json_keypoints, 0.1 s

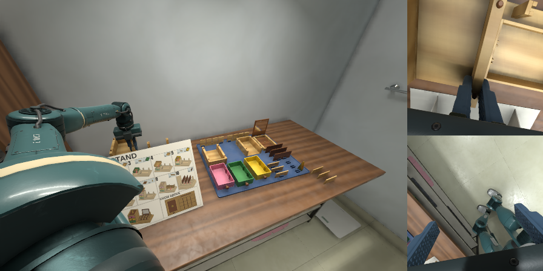R 370 -278 420, -1 -1 -100, -76 -65 1, 110. L 316 700 159, 0 0 -100, 87 -50 0, 11. Base. Head 40 34. Camera 97 57 625, 63 53 -56, 64 -77 0
{"right": {"points": [370.7, -277.3, 539.6, 419.6, -236.2, 419.0, 320.3, -320.1, 420.2]}, "left": {"points": [315.8, 700.4, 278.5, 329.0, 692.0, 158.5, 302.0, 707.6, 158.5]}, "base": [0.0, 0.0, 0.000], "head": [0.699, 0.593]}

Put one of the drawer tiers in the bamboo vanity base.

{"right": {"points": [370.5, -277.3, 539.7, 419.4, -236.1, 419.1, 320.1, -320.1, 420.3]}, "left": {"points": [316.5, 699.2, 256.9, 324.7, 693.8, 136.9, 307.4, 703.8, 136.9]}, "base": [-0.1, 0.0, 0.000]}
